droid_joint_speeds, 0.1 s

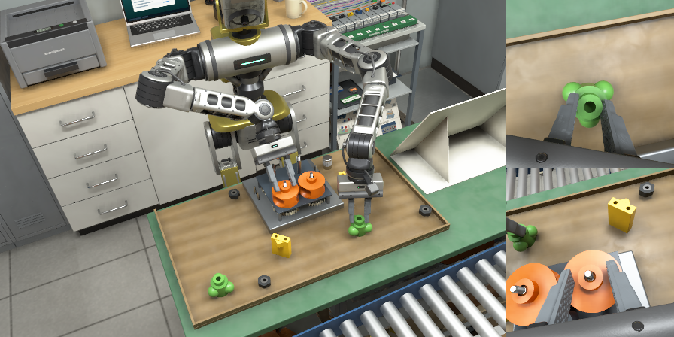R joints 113 20 -117 113 -125 65 100, 501 -30 123, 69 8 -72, 11 -99 0, 39. L joints 96 19 -109 57 -81 65 20, 628 133 60, 24 -8 -97, -30 -95 0, 27. Torso joints 414. Base. Camera 1457 -288 1065, -74 14 -66, 26 96 -9

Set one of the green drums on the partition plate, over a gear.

[0.12, 0.05, 0.09, 0.02, 0.18, 0.03, -0.12, 0.64, 0.12, 0.02, 0.03, 0.06, 0.03, 0.11, 0.02, 0.85, 0.002, 0.000, 0.000, 0.00]
